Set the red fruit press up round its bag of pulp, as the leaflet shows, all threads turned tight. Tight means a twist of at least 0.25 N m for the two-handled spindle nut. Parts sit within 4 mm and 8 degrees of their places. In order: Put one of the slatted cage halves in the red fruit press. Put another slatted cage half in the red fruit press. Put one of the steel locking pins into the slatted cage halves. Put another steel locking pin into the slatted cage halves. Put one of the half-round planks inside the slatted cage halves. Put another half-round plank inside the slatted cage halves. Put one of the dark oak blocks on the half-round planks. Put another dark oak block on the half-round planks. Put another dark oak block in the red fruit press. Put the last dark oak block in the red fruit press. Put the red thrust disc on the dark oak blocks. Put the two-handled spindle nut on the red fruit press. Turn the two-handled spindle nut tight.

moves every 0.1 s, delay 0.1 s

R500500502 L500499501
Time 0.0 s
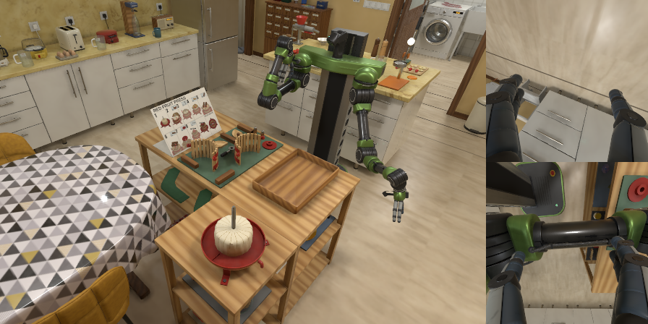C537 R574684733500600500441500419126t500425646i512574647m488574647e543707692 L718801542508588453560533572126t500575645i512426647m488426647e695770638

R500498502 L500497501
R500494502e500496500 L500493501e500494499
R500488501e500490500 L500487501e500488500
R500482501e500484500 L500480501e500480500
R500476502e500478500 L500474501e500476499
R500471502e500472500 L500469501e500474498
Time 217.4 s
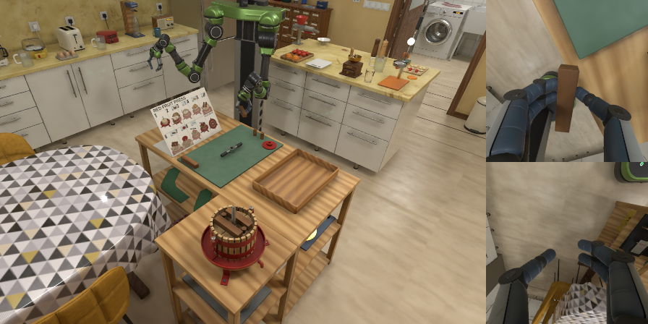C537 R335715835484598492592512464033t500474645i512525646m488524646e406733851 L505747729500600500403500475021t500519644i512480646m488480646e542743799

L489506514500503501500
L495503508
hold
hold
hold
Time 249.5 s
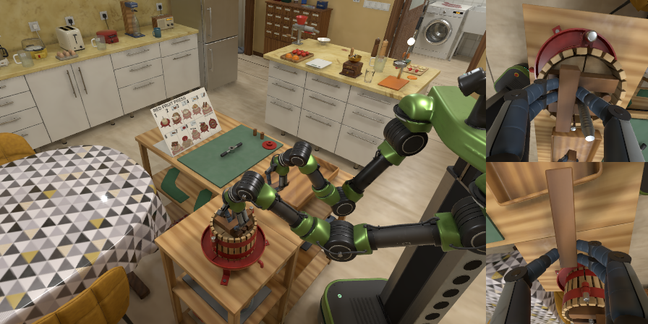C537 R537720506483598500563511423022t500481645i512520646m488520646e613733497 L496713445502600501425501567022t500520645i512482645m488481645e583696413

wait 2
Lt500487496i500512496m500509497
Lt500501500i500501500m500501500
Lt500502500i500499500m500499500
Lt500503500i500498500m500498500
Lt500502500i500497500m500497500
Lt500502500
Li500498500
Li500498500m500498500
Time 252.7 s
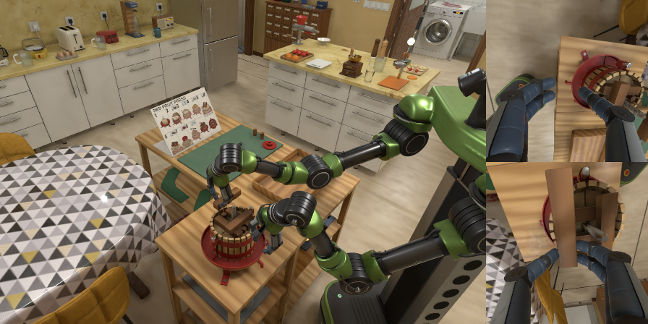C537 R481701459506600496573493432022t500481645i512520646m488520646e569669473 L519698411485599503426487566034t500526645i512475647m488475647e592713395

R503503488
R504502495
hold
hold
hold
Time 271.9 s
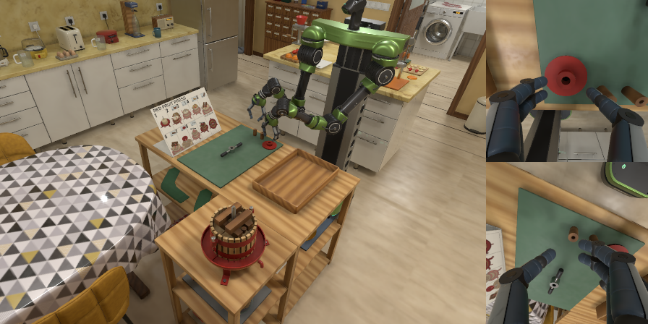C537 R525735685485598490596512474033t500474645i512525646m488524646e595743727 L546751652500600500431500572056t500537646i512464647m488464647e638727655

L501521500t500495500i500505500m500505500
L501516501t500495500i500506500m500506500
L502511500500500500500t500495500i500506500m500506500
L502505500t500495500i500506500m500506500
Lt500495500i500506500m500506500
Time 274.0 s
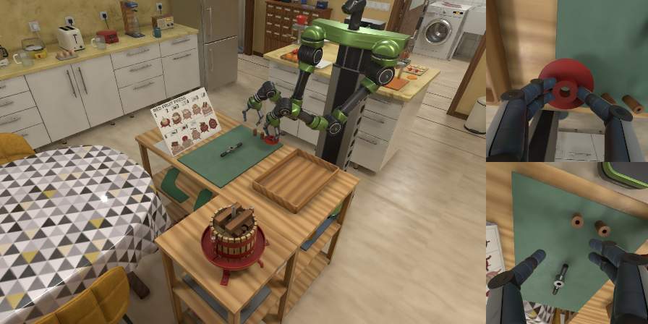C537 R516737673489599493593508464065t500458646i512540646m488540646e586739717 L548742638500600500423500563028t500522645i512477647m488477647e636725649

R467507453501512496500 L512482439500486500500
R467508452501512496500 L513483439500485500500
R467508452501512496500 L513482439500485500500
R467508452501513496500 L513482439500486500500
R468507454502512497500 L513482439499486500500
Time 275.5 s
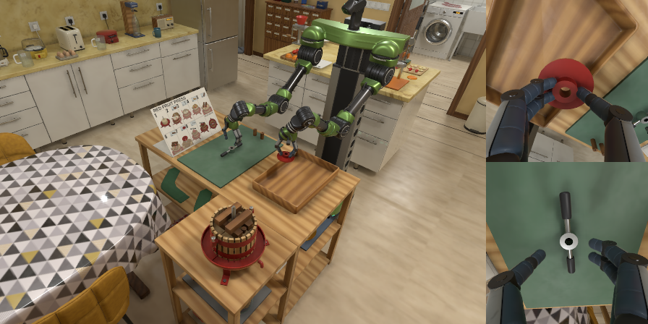C537 R488745634500600500575500434065t500458646i512540646m488540646e558710685 L559727576501600500402501518028t500522645i512477647m488477647e636712621

hold
R501509500t500505500i500495500m500495500
R501519499
R501526499t500505500i500495500
R501526499500500501500t500505500i500495500m500495500
R501523500t500505500i500495500m500495500
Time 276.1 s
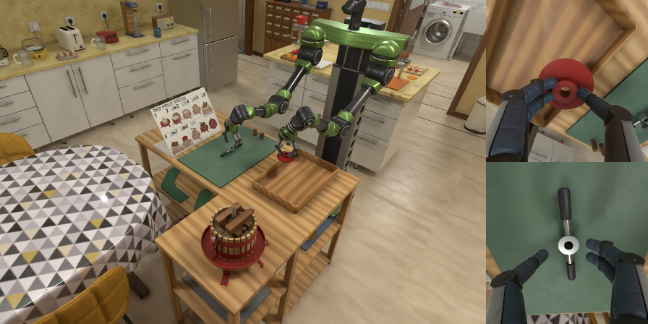C537 R488753633500600500575500434055t500464646i512535646m488535646e559711685 L559727576501600499402501519028t500522645i512477647m488477647e636712621

R501520500t500505500i500495500
R501515501t500505500i500495500m500495500
R501510501t500505500i500495500m500496500
R501505501t500505500i500495500m500496500
Rt500505500i500495500m500496500
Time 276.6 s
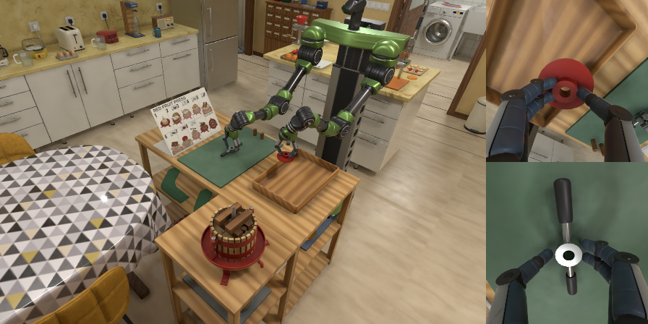C537 R488760633500600500575500434040t500471646i512528646m488529646e560712686 L559727576501600499402501519028t500522645i512477647m488477647e636712621

Rt500505500i500495500m500496500
Rt500505500i500495500m500496500
Rt500505500i500501500m500496500
Rt500501500i500501500m500496500
Rt500506498i500495499m500497499
Rt500515494i500486496m500489497
Rt500520492i500483495m500485495
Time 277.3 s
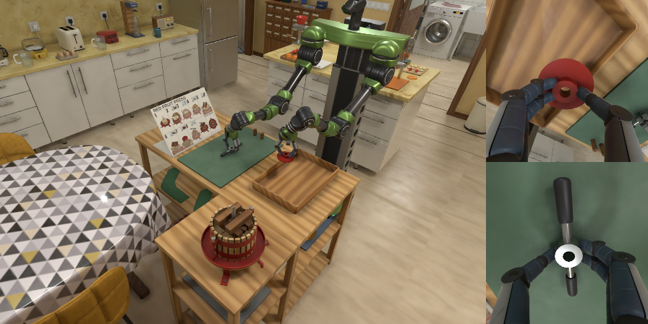C537 R488760633500600500575500434031t500477645i512525647m488525646e560712686 L559727576501600500402501519028t500522645i512477647m488477647e636712621

R501497501 L502497502
R502488501 L509497507
R502477501i500484495m500485496 L518498513499500502500
R505465502500499500500t500519492i500482494m500484495 L528498519498500503500
R510458505500497500500 L535498524498500503500
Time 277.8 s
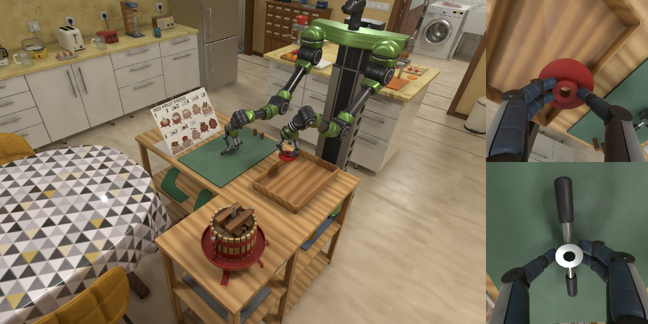C537 R488754634500600500576500435029t500478645i512525646m488524646e560712686 L564727580499600498402499519028t500522645i512477647m488477647e639717624

R522458511500491500500t500522491i500480494m500482494 L542498528497500503500
R535464517500486500500t500524490i500478493m500480493 L546498531497500504500
R546472523500482500500t500525489i500477492m500479493 L549499533497500504500
R552478525500481500500 L549499534497500504500
R555485527500481501500 L547499533497500503500
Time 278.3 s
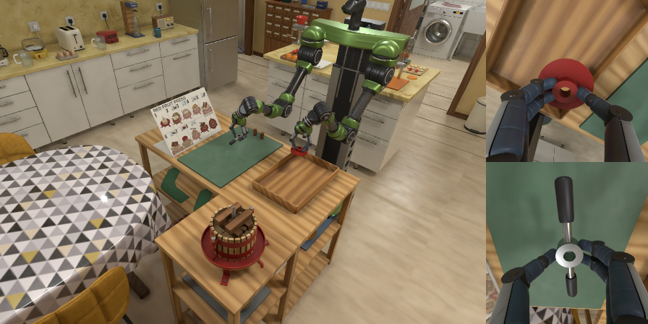C537 R503739641499600499587500451029t500479644i512525647m488524646e569722692 L583727593492599493402494519028t500522645i512477647m488477647e654731634

R555490527499481501500 L543499530498500503500
R556496527499481501500 L536499525498500502500
R555501527499482501500 L530499520499500502500
R555508527501482500500 L522498515499500501500
R553514526502482498500 L515498510
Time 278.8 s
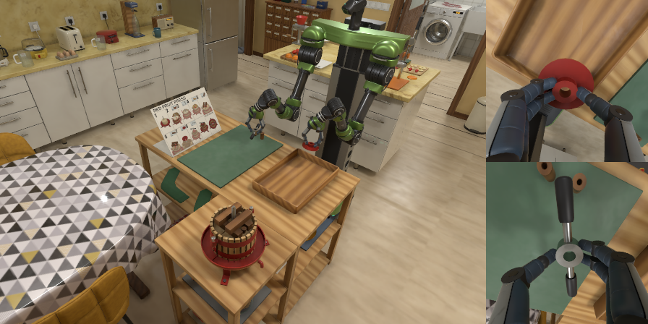C537 R527738652497600498597502477028t500479644i512525647m488524646e585736706 L599727604488599490402490519028t500522645i512477647m488477647e666738643

R549519524503482498500 L508498506
R545521522502483498500 L503499503500500500500
R537520519501485499500 L501499501
R530517515500488499500
R522512511500491499500
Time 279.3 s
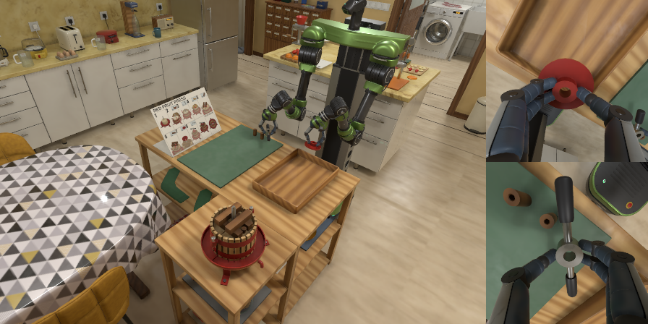C537 R545746661499600500600501500028t500479644i512525647m488524646e597742719 L600727605488599490402490519028t500522645i512477647m488477647e667739644

R515508507500494499500 Lt500476489i500523491m500524491
R508504504
hold
hold
hold
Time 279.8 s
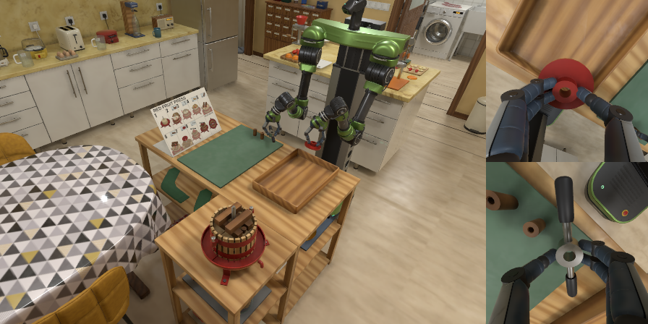C537 R550750663500600500600500507028t500479644i512525647m488524646e602744726 L600727605488599490402490519028t500522645i512477647m488477647e667739644

R501498501 L501497501
R501494501e499496499 L501494501e499496499
R501488501e499490499 L501488501e499490500
R501480501e499482499 L501481501e500482500
R501474501e499477498 L501473501e499476499
R501468501e498474496 L501467501e496472497
R500467500e497473495 L501466501e496472496
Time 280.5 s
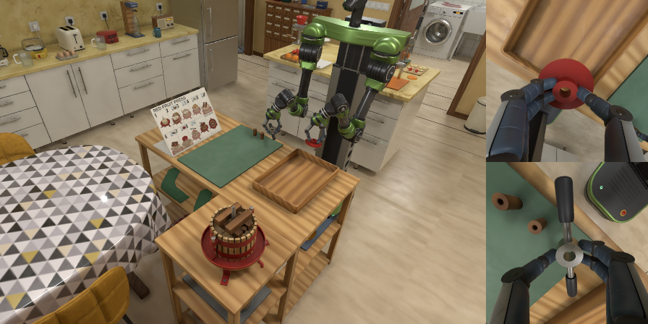C537 R550743663500600500600500507028t500479644i512525647m488524646e601736726 L600720605488599490402490519028t500522645i512477647m488477647e666731644

R500470500e498474496 L501469501e497473498
R501473501e499474498 L501472501e499474499
R501474501e500475499 L501473501e500474500
R501474501e500474499 L501473501e500474500
R501473501e499474499 L501473501e500474500
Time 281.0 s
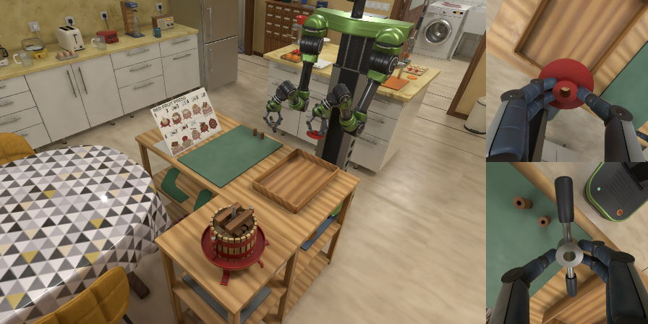C537 R550730663500600500600500507028t500479644i512525647m488524646e601725725 L600707605488599490402490519028t500522645i512477647m488477647e666719643

R501472501e499474499 L501473501e499474499
R501473501e499474499 L501473501e499474499
R501473501t500524490m500479492e499474499 L501473501e499474499
R501475501e500474500 L501474501e500474500
R501478501e501475502 L501478501e503476502
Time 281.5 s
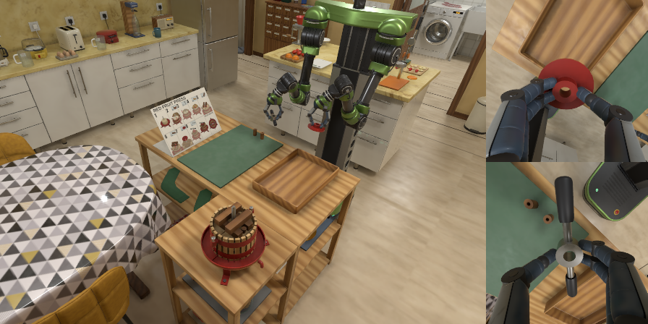C537 R550719663500600500600500507029t500479644i512525647m488523646e601713726 L600696605488599490402490519028t500522645i512477647m488477647e666708643

R501485501e501481502 L501485501e504483503
hold
hold
hold
hold
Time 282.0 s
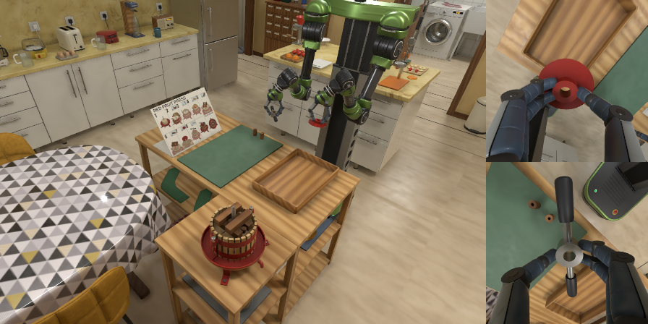C537 R550715663500600500600500507028t500479644i512525647m488523646e602708727 L601692605488599490402490519028t500522645i512477647m488477647e667704644

hold
hold
B500501499
B500505498
B500510495
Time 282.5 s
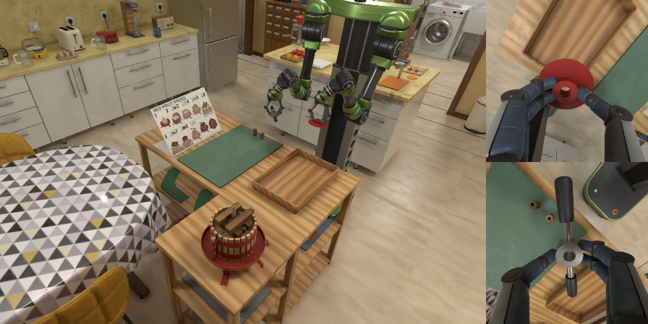C537 R550715663500600500600500507028t500479644i512525647m488523646e602708726 L600692605488599490402490519028t500522645i512477647m488477647e667704644

B499517493
B499523490
B499529487
B499534484
B499539482
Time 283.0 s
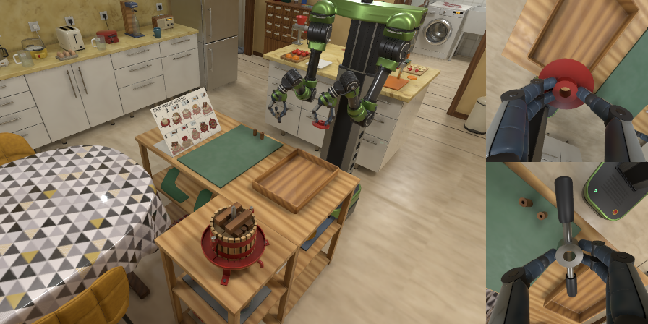C537 R558715660500600500600500503028t500479644i512525647m488523646e613708720 L606692599487599491403490523028t500522645i512477647m488477647e674704635

B499544480
B500549478
B500554476
R502498499 B499558474
L502498499 B499562472
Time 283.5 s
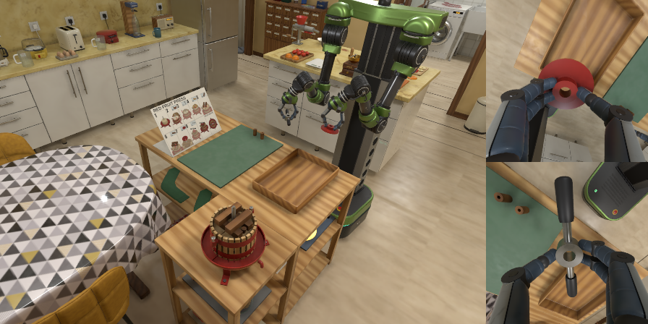C537 R573715651500600500600500494028t500479644i512525647m488523646e633708707 L616692586487599492406490531028t500522645i512477647m488477647e687704617

B499565470
B499567469
B499570468
B500572468
Rt500523491i500476491 B500574467
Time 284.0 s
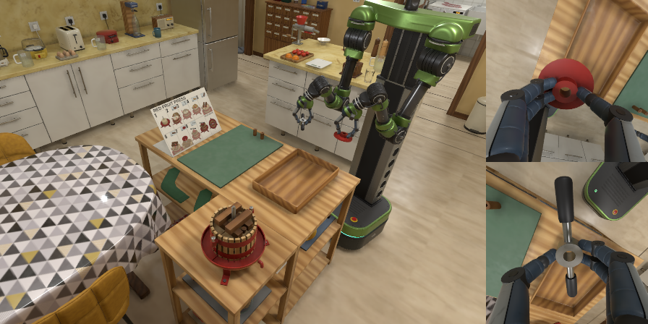C537 R593715637500600500599500483028t500479644i512525647m488523646e659708686 L628692569486599493410490542028t500522645i512477647m488477647e702703590

B500575466
B499576465
B499575466
B500575466
B500574466
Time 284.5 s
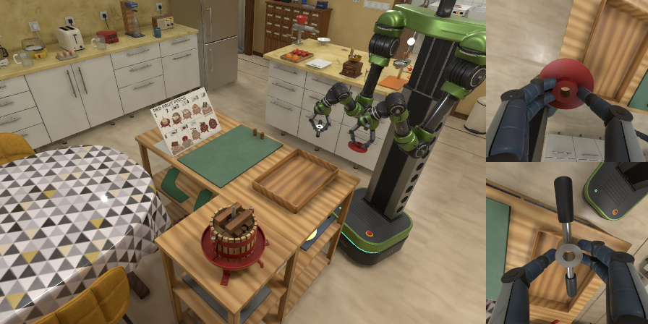C537 R612714621500600500596500472029t500478645i512524646m488523646e680708665 L639692549485599495415490552028t500522644i512477647m488477647e713703566

B499573467
B499571468
B500569469
B500566470
B499563471
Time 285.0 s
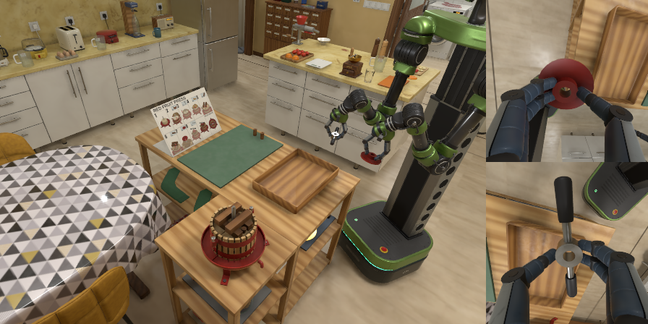C537 R630714601500600500591500460029t500478645i512524646m488523646e705708632 L647692525485599497423490563028t500522644i512477647m488477647e724703529

B499559473
B499555475
B499550477
B499546479
B499541481
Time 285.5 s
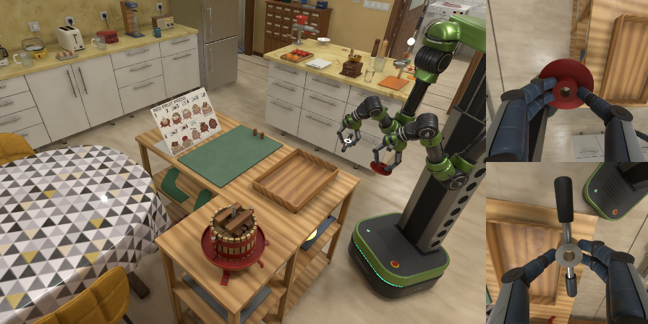C537 R641714585500600500587500451029t500478645i512524646m488523646e719708610 L651692508484599499429490569028t500522644i512477647m488477647e728703505

B500536484
B500530486
B499525489
B499519491
B500513494
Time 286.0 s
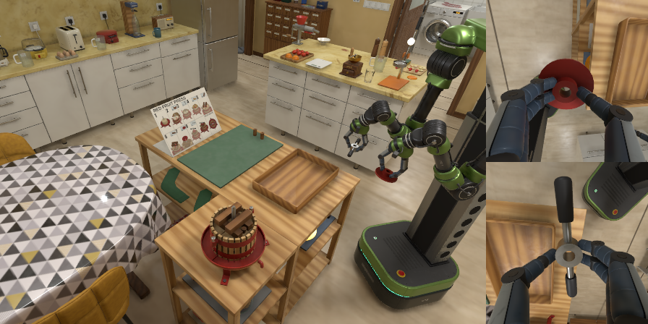C537 R646714576500600500585500447029t500478645i512524646m488523646e725708597 L653692499484599499432490573028t500522644i512477647m488477647e730703493

B500507497
hold
hold
hold
hold
